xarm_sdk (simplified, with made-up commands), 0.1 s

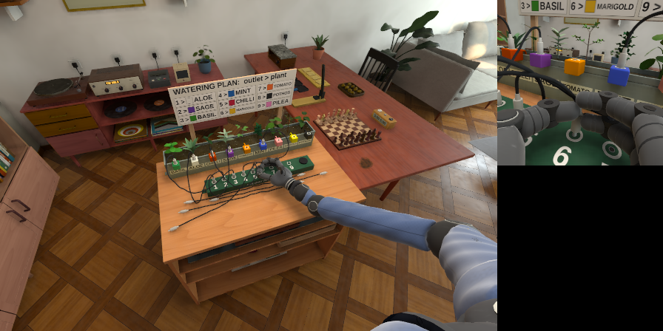R 918 -201 83, 86 51 -10, 51 -86 5, 0, tips 0 -12 159, 15 4 159, -15 11 161. Base. Camera 136 -19 920, 68 -10 -73, -14 -99 0
arm.set_servo_cartesian([917.6, -201.3, 83.1, 153.0, -83.5, 57.7])
arm.set_gripper_position(0)
arm.move_thumb(0.0, -12.0, 158.9)
arm.move_index(15.2, 4.0, 159.0)
arm.move_middle(-15.2, 11.2, 161.0)
base.move(0.0, 0.0, 0.0)

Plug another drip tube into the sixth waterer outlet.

arm.set_servo_cartesian([915.6, -200.8, 76.7, 143.8, -83.4, 66.8])
arm.move_thumb(0.0, 3.1, 148.8)
arm.move_index(15.2, -5.9, 152.5)
arm.move_middle(-15.2, -3.6, 152.9)
